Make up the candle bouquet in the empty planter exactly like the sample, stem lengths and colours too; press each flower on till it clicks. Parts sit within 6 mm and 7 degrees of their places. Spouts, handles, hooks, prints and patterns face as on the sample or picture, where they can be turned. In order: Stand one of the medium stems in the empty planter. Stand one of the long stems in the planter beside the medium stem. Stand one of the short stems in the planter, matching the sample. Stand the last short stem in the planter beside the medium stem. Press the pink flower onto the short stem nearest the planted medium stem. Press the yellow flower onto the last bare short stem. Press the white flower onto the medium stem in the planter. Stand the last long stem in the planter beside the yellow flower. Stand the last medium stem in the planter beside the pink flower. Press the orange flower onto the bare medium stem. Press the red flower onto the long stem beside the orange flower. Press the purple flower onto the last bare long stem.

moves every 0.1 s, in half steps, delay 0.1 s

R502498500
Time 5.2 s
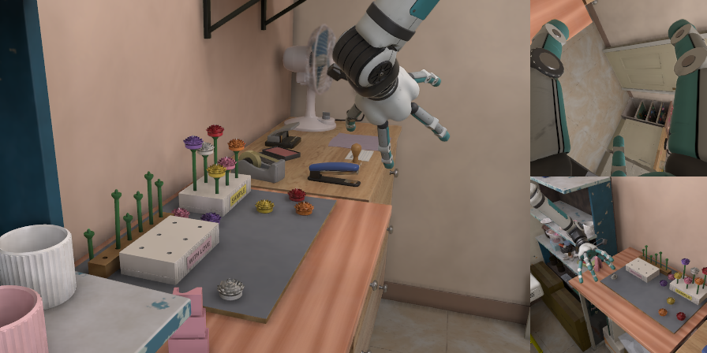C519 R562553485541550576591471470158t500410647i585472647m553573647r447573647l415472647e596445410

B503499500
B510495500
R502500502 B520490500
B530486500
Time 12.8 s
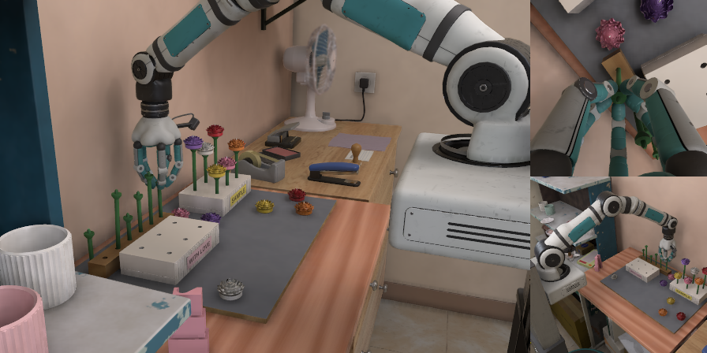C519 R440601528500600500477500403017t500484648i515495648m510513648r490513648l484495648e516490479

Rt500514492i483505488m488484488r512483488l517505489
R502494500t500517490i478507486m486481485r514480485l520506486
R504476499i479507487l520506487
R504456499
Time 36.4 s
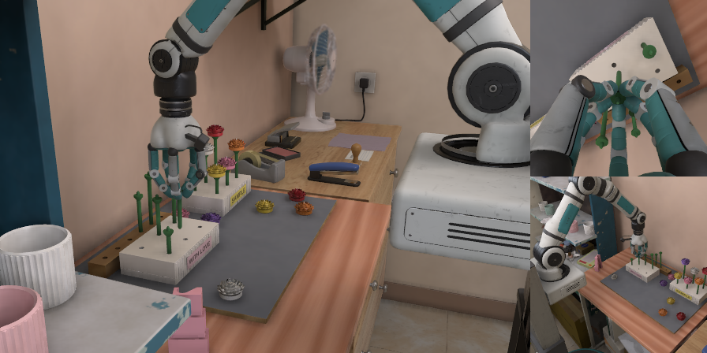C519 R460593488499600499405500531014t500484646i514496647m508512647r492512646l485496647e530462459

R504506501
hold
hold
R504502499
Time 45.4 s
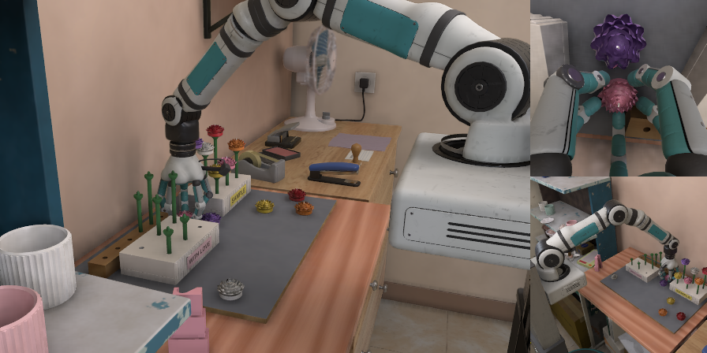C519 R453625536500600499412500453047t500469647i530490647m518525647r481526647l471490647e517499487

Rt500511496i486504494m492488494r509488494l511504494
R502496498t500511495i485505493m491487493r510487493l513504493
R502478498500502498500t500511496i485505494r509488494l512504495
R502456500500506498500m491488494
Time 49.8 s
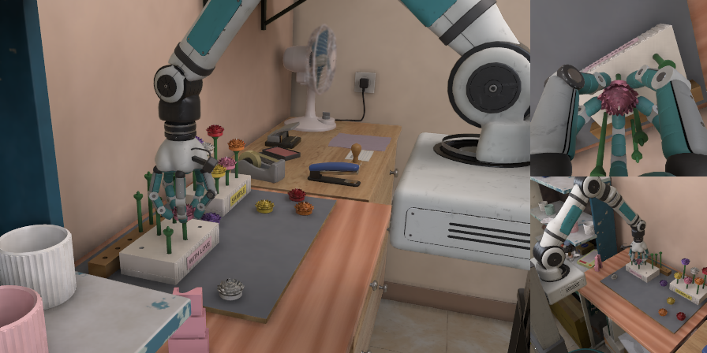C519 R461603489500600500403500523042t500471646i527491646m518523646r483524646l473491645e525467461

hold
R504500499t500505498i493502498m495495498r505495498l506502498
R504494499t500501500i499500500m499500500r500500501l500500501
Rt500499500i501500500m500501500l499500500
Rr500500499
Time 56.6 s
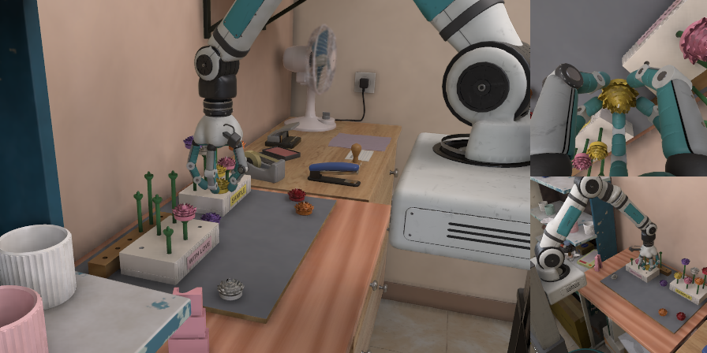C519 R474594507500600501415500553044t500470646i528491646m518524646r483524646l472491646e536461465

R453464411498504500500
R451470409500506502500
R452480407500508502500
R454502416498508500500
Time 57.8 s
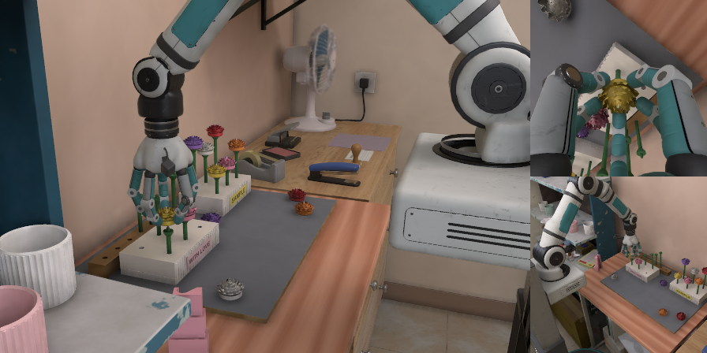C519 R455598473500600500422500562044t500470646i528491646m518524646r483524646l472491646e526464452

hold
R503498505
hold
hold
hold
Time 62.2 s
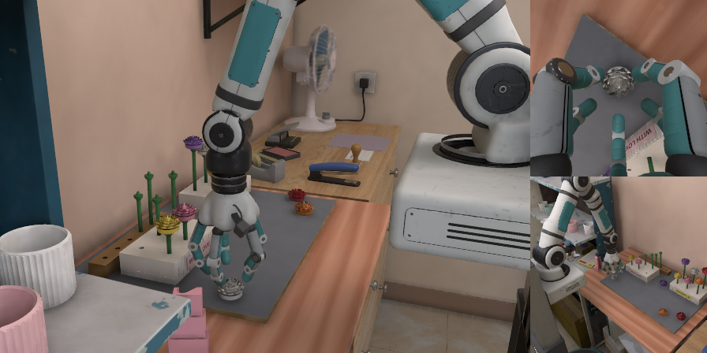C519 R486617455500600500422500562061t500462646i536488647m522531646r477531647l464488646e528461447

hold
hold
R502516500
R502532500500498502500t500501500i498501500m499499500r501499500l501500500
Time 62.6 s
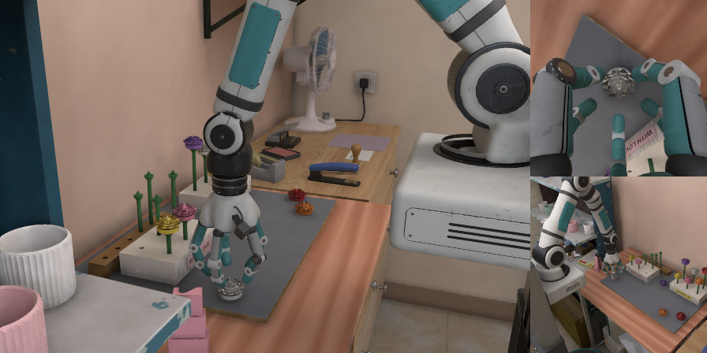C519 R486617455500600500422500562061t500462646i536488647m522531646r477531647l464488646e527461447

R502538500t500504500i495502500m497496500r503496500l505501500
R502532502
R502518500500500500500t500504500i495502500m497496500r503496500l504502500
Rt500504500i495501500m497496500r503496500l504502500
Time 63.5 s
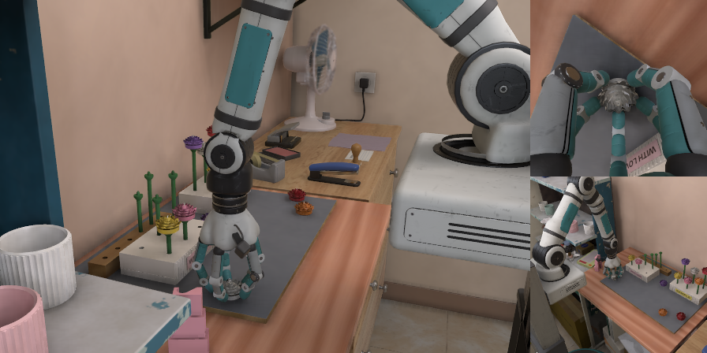C519 R486625455500600500421500561047t500468647i529490647m518525647r482525647l470491647e521467448

R502496502t500510496i485505493m491488494r509488494l515505494
R502478502l514504494
R502454502
R496426507500502500500
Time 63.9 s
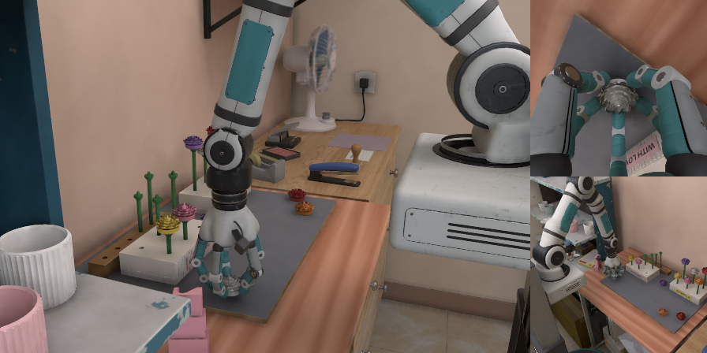C519 R486622455500600500421500561044t500470646i528491646m517524646r483523646l471491646e523466448

R488408516500504500500
R477402528500504500500
R466406539500504500500
R451420552500504500500
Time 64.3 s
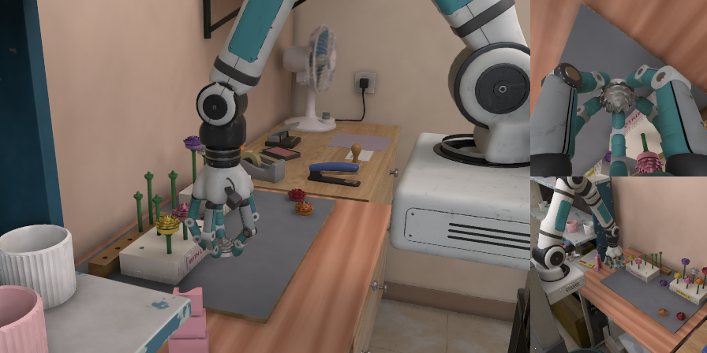C519 R482603459499600500423500563044t500470646i528491646m517524646r483523646l471491646e535456447

R441434562500504500500
R435450569
R432462573500504500500
R427472576
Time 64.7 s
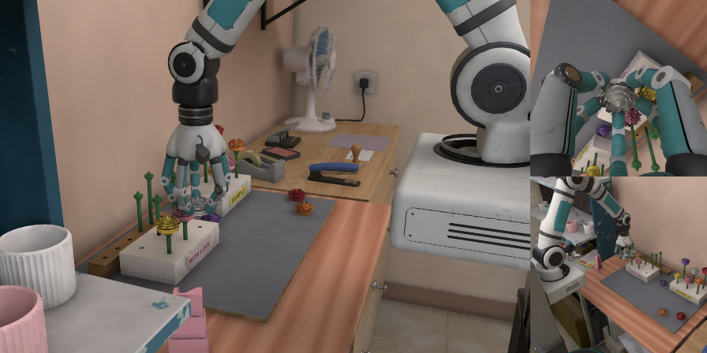C519 R468590472500600500424500565044t500470646i528491646m517524646r483523646l471491646e538455450

R427478578500502500500
R430486574500502500500
R435494567
R453508551502504500500
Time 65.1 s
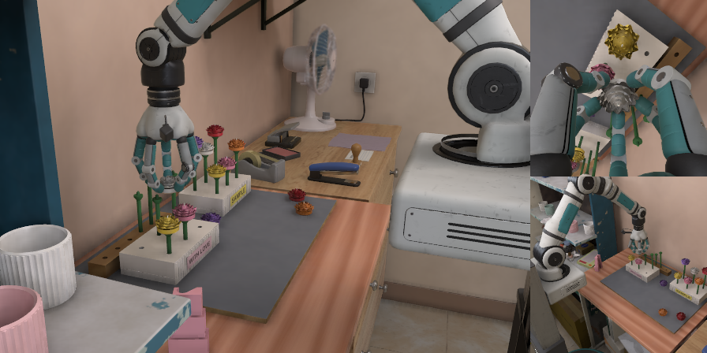C519 R452587488500600499426501567044t500470646i528491646m517524646r483523646l471491646e530462457

R472518531
R491514514
hold
hold
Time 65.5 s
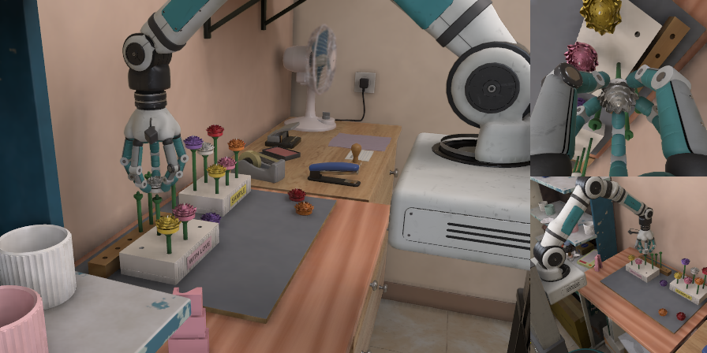C519 R446589494500600500427500568044t500470646i528491646m517524646r483523646l471491646e524469461

R502498498500500502500
hold
R502498500
hold
R503508503
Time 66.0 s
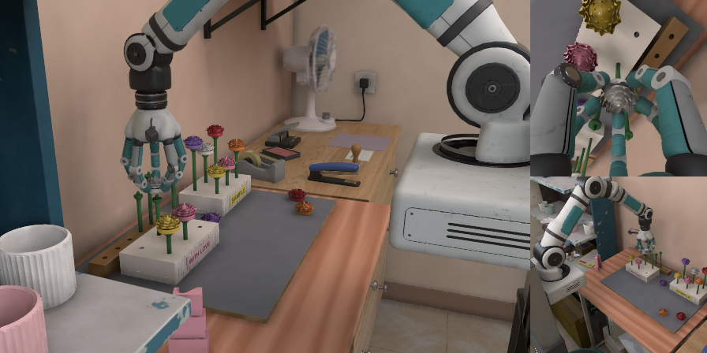C519 R446589493500600500427500568044t500470646i528491646m517524646r483523646l471491646e524469461

R503516503
R502518500
R502516500
R502514500
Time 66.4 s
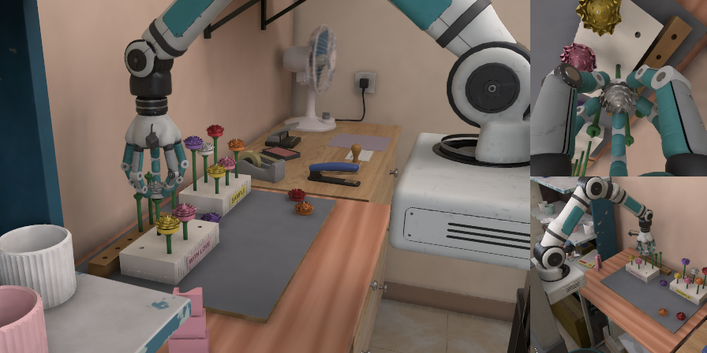C519 R446593494500600500427500568044t500470646i528491646m517524646r483523646l471491646e523470462

R502510500
R502510498
R504512499
R504512501
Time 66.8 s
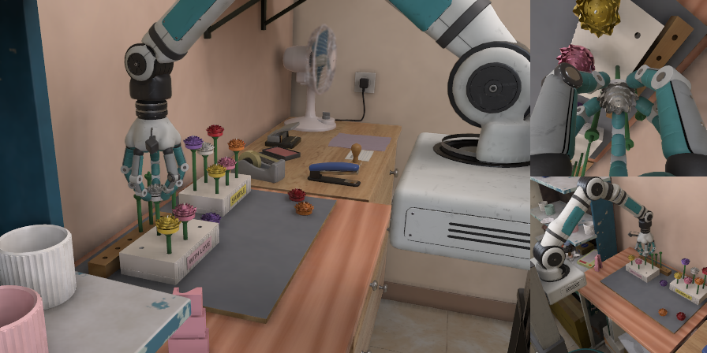C519 R446594494499600500427500568043t500470646i527491646m517524646r483523646l472491646e522471462

R504510501i488504495m493489495r507490495l513503495
hold
hold
R504500501502500500500t500506498i491503497m494493497r505493497l510502497
R503494503504500501500t500502499i497501499m498498499r502498499l503501499
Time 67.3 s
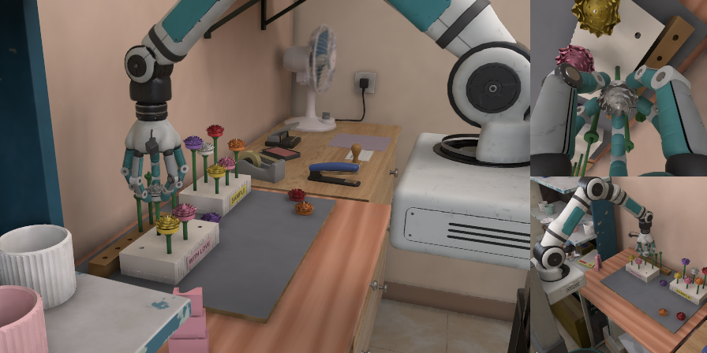C519 R446595494499600500427500568042t500470646i527491646m517522646r483523646l472491646e522471462

R502494502t500499500i501500500m500501500r500501500l500500499
Rl500500499
Rt500499500m500501500r500500499l500500499
Ri501500500m500501500r499500500l499500500
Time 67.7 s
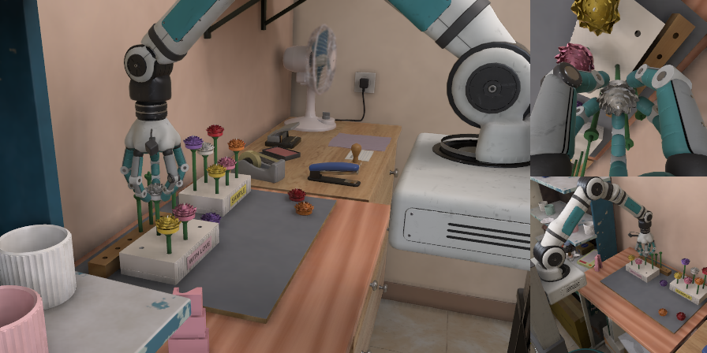C519 R446594494499600502427498568045t500469646i528490646m518524646r482524646l470491646e522471462

Rt500497500i503499500m502502500r498502500l497499500
R504494501t500495500i506498500m504505500r496506500l495498501
R503482503502502500500t500495500r497505500
R502468502
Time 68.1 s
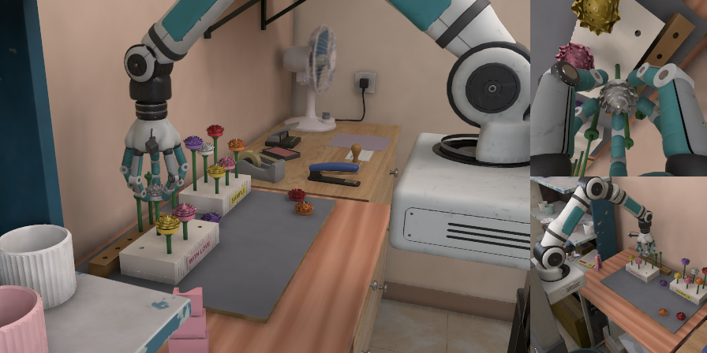C519 R446594494499600502427498568051t500466646i531489646m520526646r480526646l468490646e522470461

R499462506500504500500i502500500m501502500
R497462512498506500500
R495466521498508500500
R493470529498508500500i499500500m499499500r501500500l502500500
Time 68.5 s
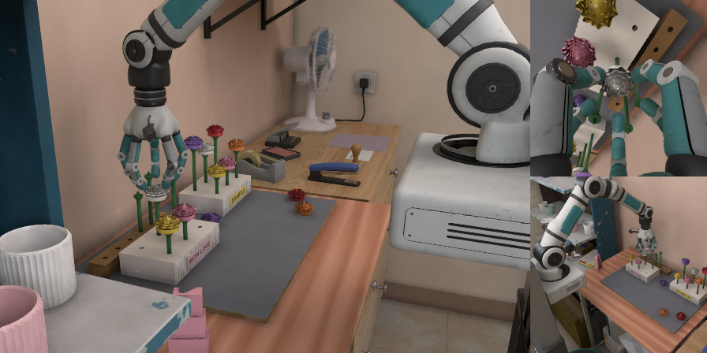C519 R445587495499600502429498570058t500463646i535489646m522530647r478529646l465489647e524468461

R492478533498508500500t500504500i496501500m497496500r503497500l505501500
R490482535500506500500t500508500i493502500m495493500r505494500l508502500
R489488539500506500500t500510500i490503500m493491500r506492500l510503500
R489492539t500510500i491503500m497496500r506492500l505502500
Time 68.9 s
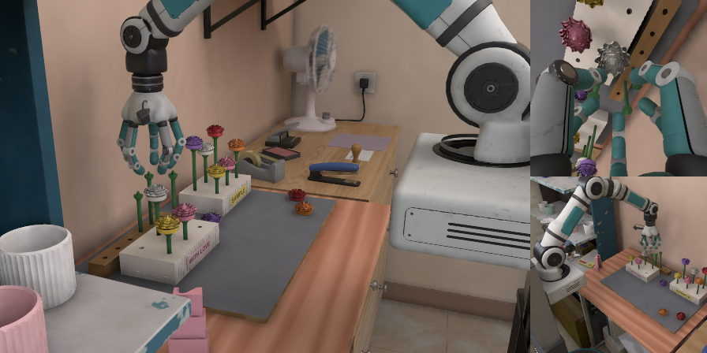C519 R443582502500600501433499574051t500467646i532490646m520527647r481527646l469490647e524469463

R491496539500504500500t500504500i496502500m497496500r502496500l505502500
R489498539500506500500m499499500l501500500
R490504537498508500500t500502499i496502498m496494498r503496498l506502498
R490512535498508500500t500501500i499500500m499499500r501499500l502501500
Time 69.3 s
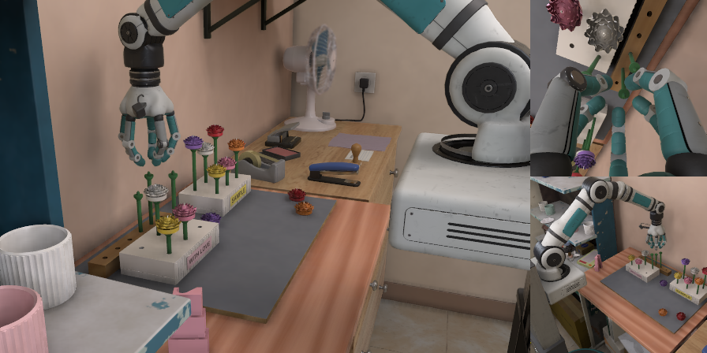C519 R440581510500600501436499576036t500474646i524492646m515521647r485520646l476492647e522474468

R494520525500508500500i498500500m499498499r501499500l502501499
R498524516500506500500t500504499i494501498m496495498r503496498l506502498
R501516506500504500500t500499500i501500500m500501500r500501500l500499500
R502504502t500502499i497501499m498497499r502497499l504501499
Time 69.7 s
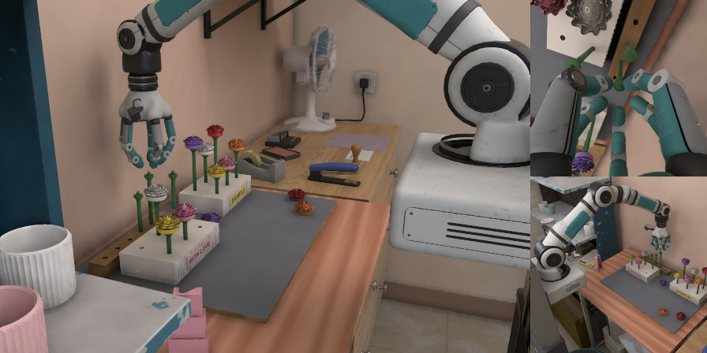C519 R438585516501600500440501580030t500476646i521493646m513518646r487518646l480493646e519479471

Rt500499501i502499501m502503501r499502501l496499501
Ri502499501r499501501l497499501
hold
Ri501500501m501501501r499501501
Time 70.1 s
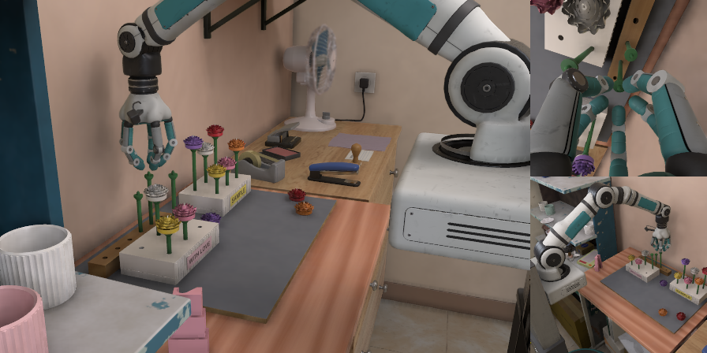C519 R438586516501600500440500580030t500476646i522493646m513518646r487518646l479493646e519480471

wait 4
R502498498
hold
hold
hold
R502512500500500502500
R502526500t500501500i498501500m499499500r501499500l501501500
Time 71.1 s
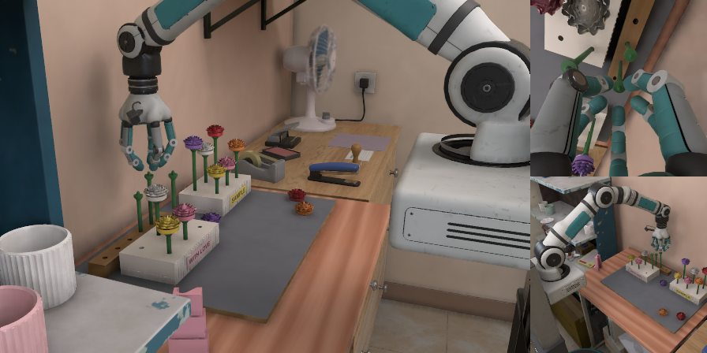C519 R438586516500600500440500580032t500476646i522493647m514519647r486519647l478493646e519480471

R504532499500498502500t500505500i495502500m497496500r503496500l504502500
R502526500
R502514502t500505500i495501500m497496500r503496500l504501500
R499504506t500505500i495501500m497496500r503496500l504501500
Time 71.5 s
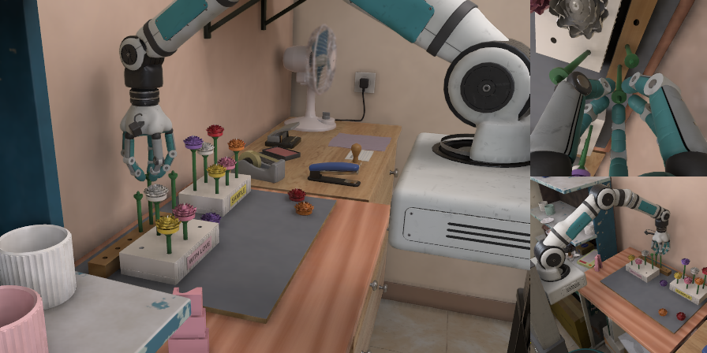C519 R438593516499600500440500580023t500481646i518494647m512516647r489516647l481494646e518482472

R498498508t500505500i495502500m497496500r503496500l504501500
R498498508t500505500i495502500m497495500r503496500l505501500
Rt500499500i499500499m499499499r500500499l503501500
Rt500506497i491503495m494492495r506492495l508502496
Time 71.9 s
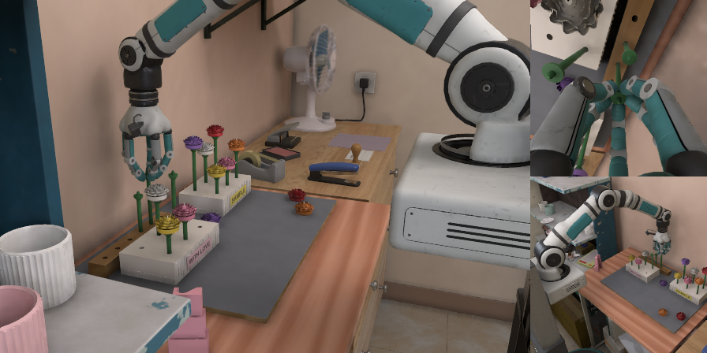C519 R437593517499600500440500580017t500484648i515495648m510513648r490514648l484495647e517484473

Rt500512493i483505489m490486489r511485489l515505490
R502494500t500516491i478507486m487482486r514481486l520507486
R502476500
R502452498
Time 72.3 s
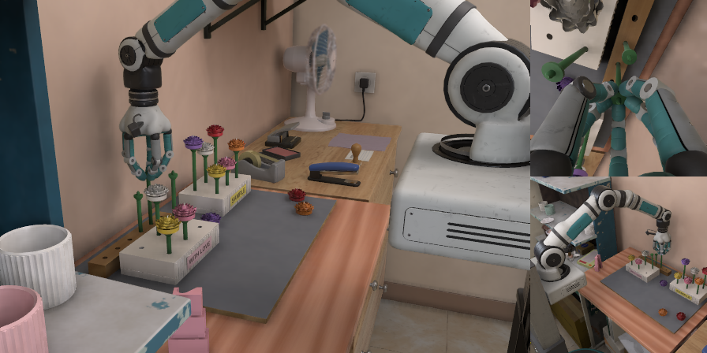C519 R437592517499600500440500580014t500486646i514496646m509512646r491512647l486495646e517484473

R504426499502498500500
R504406499500496500500
R502394498500494500500
R503392497500492500500
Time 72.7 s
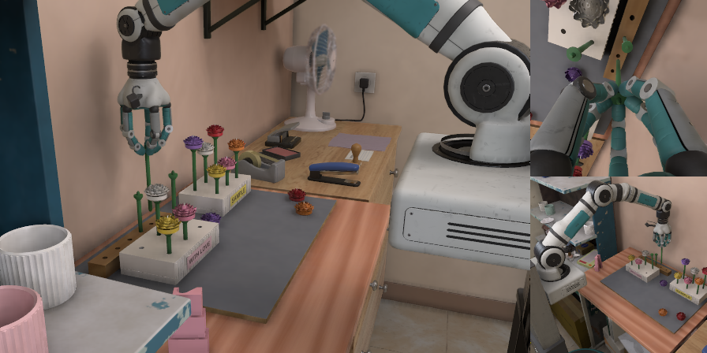C519 R437573517499600500438499578014t500486646i514496646m509512646r491512647l486495646e522476470

R503398476500490500500
R507412450500490500500
R510436422500492498500
R512456404500492498500
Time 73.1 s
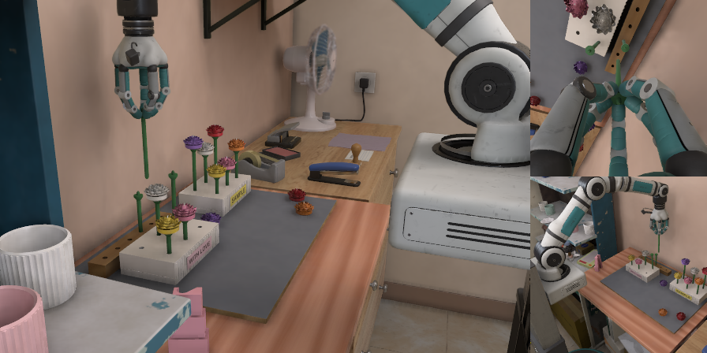C519 R438556510499600500433499574014t500486646i514496646m509512646r491512647l486495646e526469466

R512470396498492500500
R512476396498492500500
R513494400500492500500
R510520412500490500500
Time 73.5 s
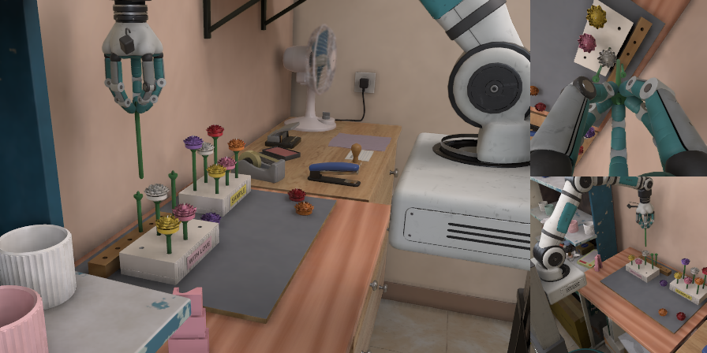C519 R440550488499600501429499570014t500486646i514496646m509512646r491512647l486495646e532460455

R507558444498490500500
R505590479498490500500
R502602498498492500500
R502596502500492502500
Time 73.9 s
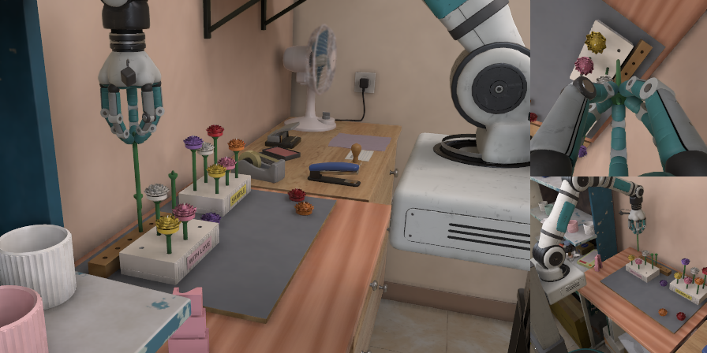C519 R441565478500600500424500565014t500486646i514496646m509512646r491512647l486495646e532459451

R504574501500494502500
R506550499500496500500
R504522501
R504506501i480506487m488483487l518508488
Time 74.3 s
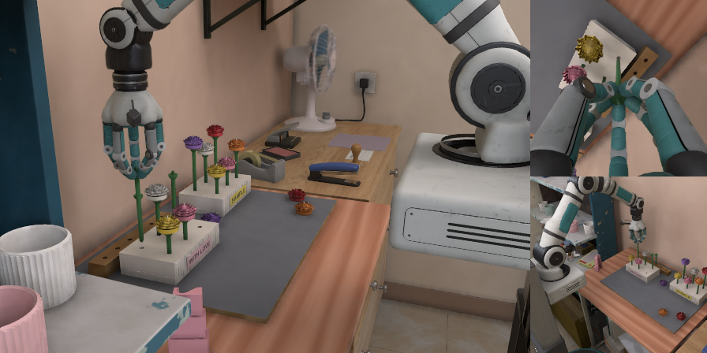C519 R441579478500600500421500562014t500486646i514496646m509512646r491512647l486495646e526464453

hold
hold
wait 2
R500502500
R500506500
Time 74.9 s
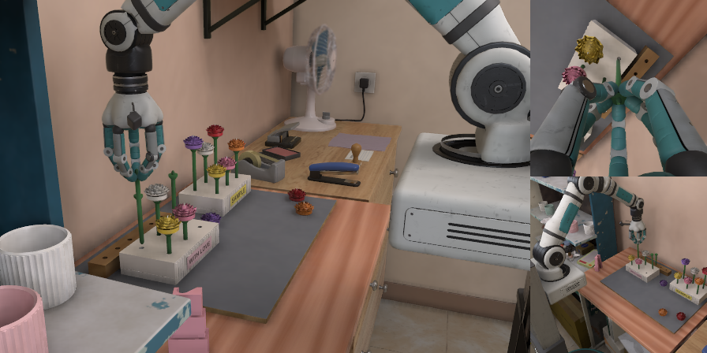C519 R441579478500600500421500562014t500486646i514496646m509512646r491512647l486496646e526464453

R500510500
R502510500
R503514503
R503518503
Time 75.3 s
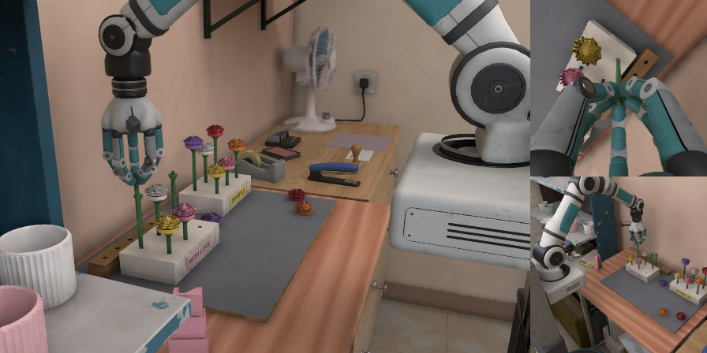C519 R441581477500600500421500562014t500486646i514496646m509512646r491512647l486496646e525465453

R503524503
R505526503
R505522503
R504518501t500511494i484504491m491487491r510486491l514505491
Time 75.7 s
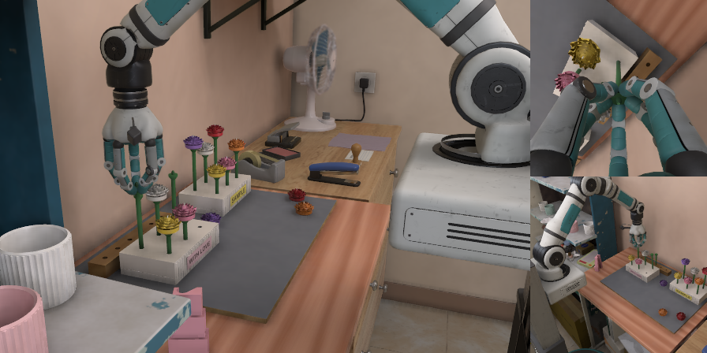C519 R441587478500600500421500562014t500486646i514496646m509512646r491512647l486496646e523467454

R502510500t500504498i494501497m497495497r504495497l505502497
R502504500t500499500i501500500m500501500r500501500l499500500
hold
Rt500499500m500500499r500500499
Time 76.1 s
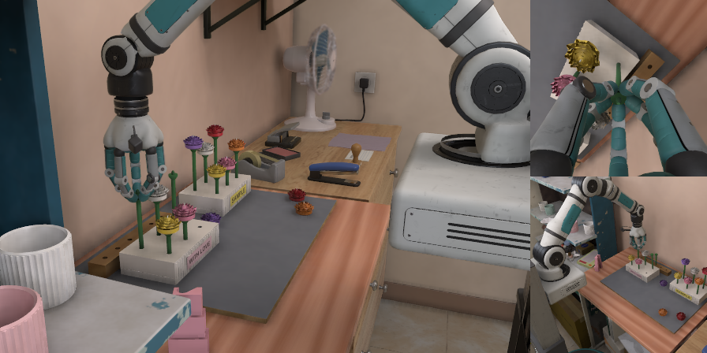C519 R441589478500600500421500562017t500485647i515495647m509513647r490513647l484495646e522468454

Ri501500499m500500499r500500499l500500499
Rt500497499i503499499m502502499r498502499l498499499
Rt500493500i507498500m504505500r496505500l494498500
Rt500494500i506498500
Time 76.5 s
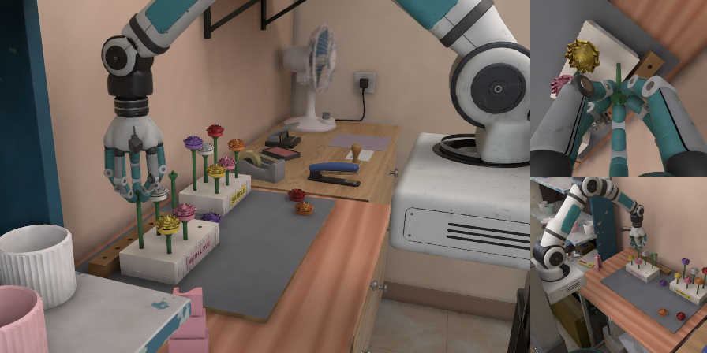C519 R441590478500600500421500562020t500483647i516495646m510515646r490515647l483495646e522468454

Rt500497500i503499500m502503500r498502500l497499500
R504496501l499500500
R503482503500498502500
R501468506500494502500t500499500i501499500r500501500l499499500
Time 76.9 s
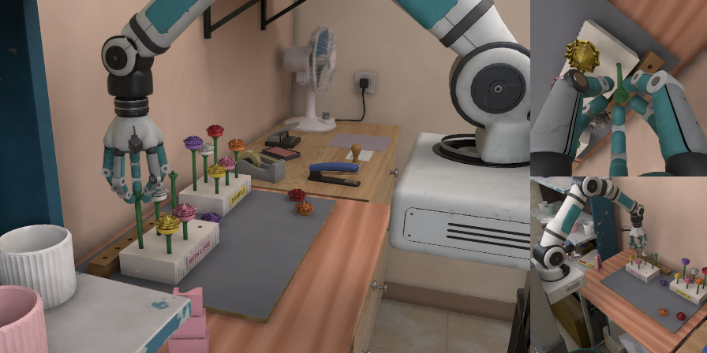C519 R441589478500600500421500562030t500478646i521493646m513519646r486518646l479493646e522468454

R496462528500486500500
R492464554500480498500
R486476577500478500500
R482490588500476500500
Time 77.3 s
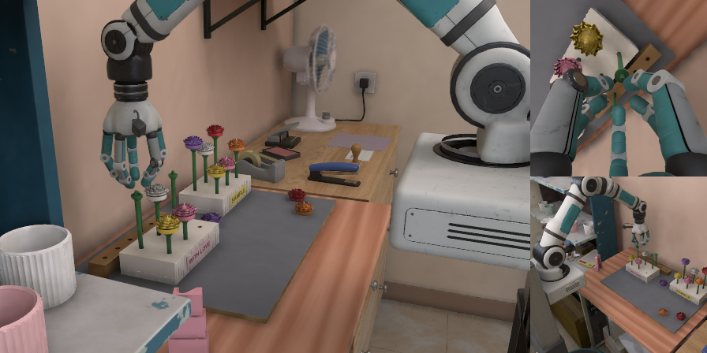C519 R440582483500600500416500554031t500477646i522492646m513519646r487519646l478493646e523467456

R481502592500474500500
R482512586500472500500
R487534565500474500500
R493554539502476500500
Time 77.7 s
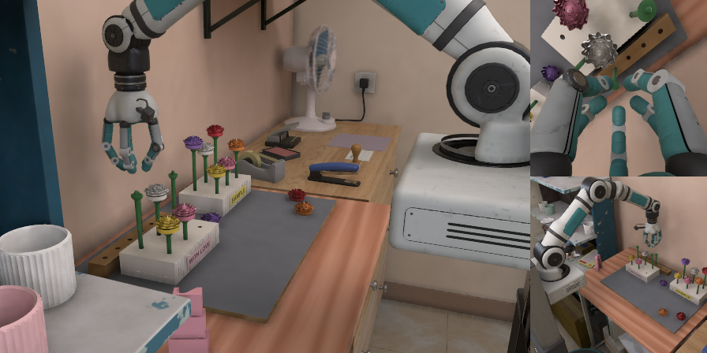C519 R435583502500600500407500537031t500477646i522492646m513519646r486519646l478492646e519475465

R500556516502480500500
R502540502502488502500
R502520498500494502500
hold
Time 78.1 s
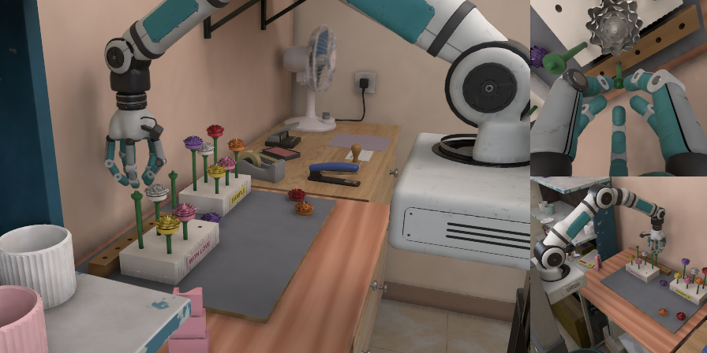C519 R434594507500600500403500523031t500477646i522492646m513519646r486519646l478492646e515483469

hold
hold
R504512499
R504526499t500501500i499501500r501499500
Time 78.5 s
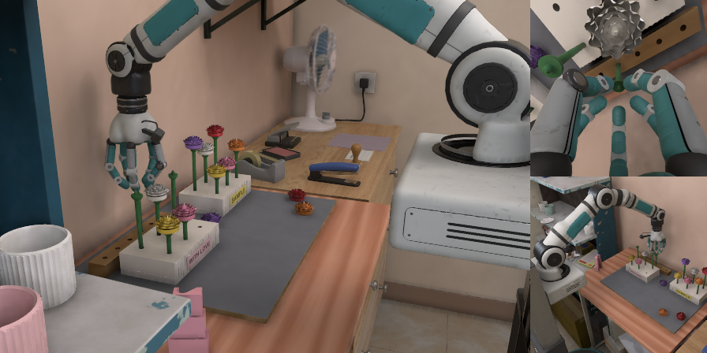C519 R434594507500600500403500523031t500477646i522492646m513519646r486519646l478492646e515483469

R504532499502502498500t500505500i496502500m498497500r503496500l503501500
R502526500
R502514500500500500500t500505500i496501500r503496500l504502500
Rt500505500i496501500m498497500r503496500l504502500
